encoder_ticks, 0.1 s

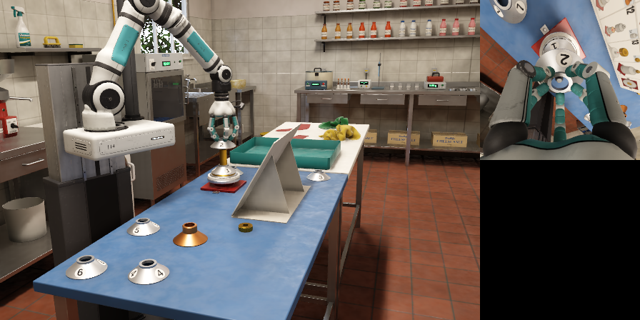R joints -78 20 115 0 45 144, 156 463 210, 0 0 -100, 41 -91 0, 40, tips 0 -27 146, 27 -9 147, 17 23 146, -17 23 146, -27 -9 146. Torso joints 738. Base. Camera 1403 -775 543, -66 71 -24, 73 68 -2
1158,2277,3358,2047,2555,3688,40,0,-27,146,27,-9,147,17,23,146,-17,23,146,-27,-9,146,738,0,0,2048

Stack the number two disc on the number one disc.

1159,2312,3365,2047,2512,3687,25,0,-25,145,20,-7,144,14,19,144,-13,18,144,-21,-7,144,738,0,0,2048
